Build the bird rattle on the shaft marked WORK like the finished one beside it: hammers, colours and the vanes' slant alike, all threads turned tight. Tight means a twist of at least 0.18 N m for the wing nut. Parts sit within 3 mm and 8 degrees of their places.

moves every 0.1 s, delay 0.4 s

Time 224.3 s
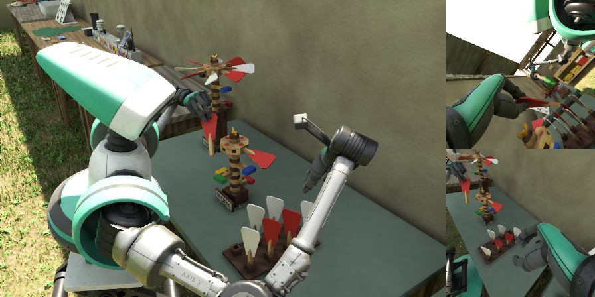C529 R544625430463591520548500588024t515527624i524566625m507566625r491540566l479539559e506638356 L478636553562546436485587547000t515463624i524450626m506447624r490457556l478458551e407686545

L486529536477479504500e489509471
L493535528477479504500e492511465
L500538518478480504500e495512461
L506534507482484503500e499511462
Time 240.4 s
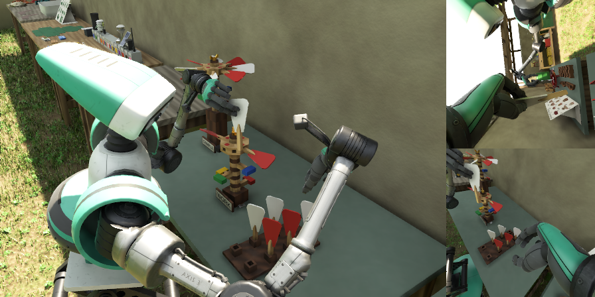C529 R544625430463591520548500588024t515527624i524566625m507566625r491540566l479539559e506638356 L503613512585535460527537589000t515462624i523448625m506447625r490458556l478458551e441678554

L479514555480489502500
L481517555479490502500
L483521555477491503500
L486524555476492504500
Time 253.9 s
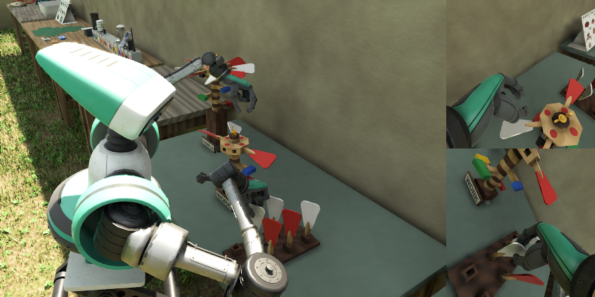C529 R518687485525596492549494587016t515531624i524561626m507562625r491540566l479539559e512656385 L515638572509590458402500479023t515473624i524434625m506434625r490460566l479461560e412634576

Rt500504501i500495500m500494500
Rt500504501
Rt500502499i499497499m500499499
Rt501507497i499496498m499498498r500501499l500500499
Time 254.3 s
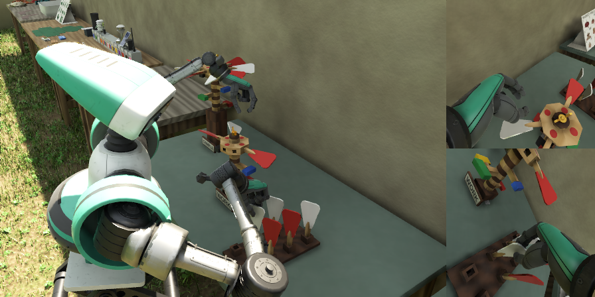C529 R518687485525596492549494587006t515534624i524555626m507555625r491540566l479539559e512656385 L515638571509590458402500479023t515473624i524434625m506434625r490460566l479461560e412634576

Rt501512495i498494497m499496497r500500497l500500497
Rt501513495m499495497l501500497
R500499500t501513496i498493498m500494498r500500497
R500498500r500500497l501501497
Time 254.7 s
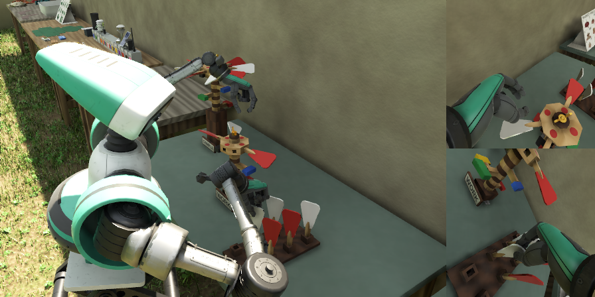C529 R518687485525596492549494587001t515535625i524552626m507552626r491540566l479539559e512655385 L515638571509590458402501479023t515473624i524434625m506434625r490460566l479461560e412634576

R500494500
R500491500i498493497m499495497r499500497
R500488500r499500497l500500498
R499486500
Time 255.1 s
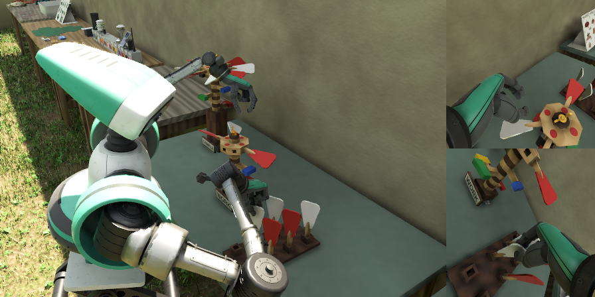C529 R518687485525596492549494587000t515537624i524551626m507552625r491540563l479539556e512656385 L515638572509590458402500479023t515473624i524434625m506434625r490460566l479461560e412634576

R499484500r500501497l500500498
R500484499
R501489499
Rr500501499l500501499
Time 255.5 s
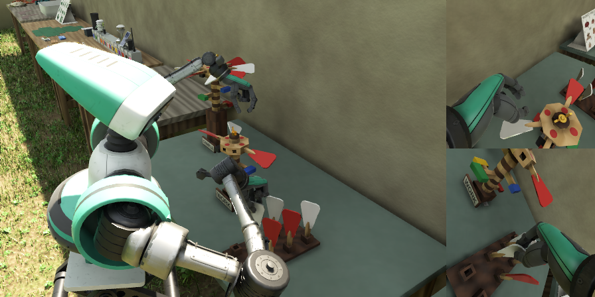C529 R518683485525596492549494587000t515537624i523551626m506551625r490540559l479540553e513654385 L515638572509590458402500479023t515473624i524434625m506434625r490460566l479461560e412634576

R500500500
hold
R500499501501501501500i499494498r500501499l500501499
R501493504505506506500
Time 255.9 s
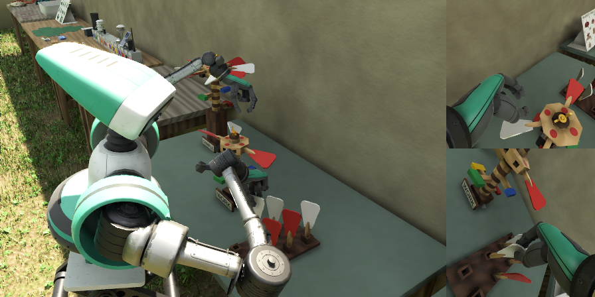C529 R518677485525596492549494587000t515537624i523551626m506552625r490541557l479540552e514651386 L515638572509590458402501479023t515473624i524434625m506434625r490460566l479461560e412634576

R503486508509511513500
R504482508513515518500
R504482507514518521500e495512502
R503484504514519522500
R503486503513519522500
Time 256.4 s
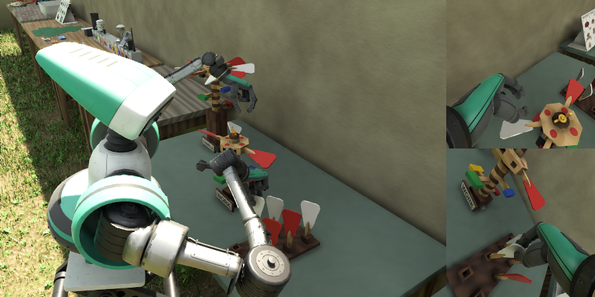C529 R518676486522597494553493585000t515537624i524551626m506552625r490542556l478541551e514652387 L515638571509590458402500479023t515473624i524434625m506434625r490460566l479461560e412634576

R503488501513519522500
R502489501512520523500
R501491500512520523500
R499491500511520523500
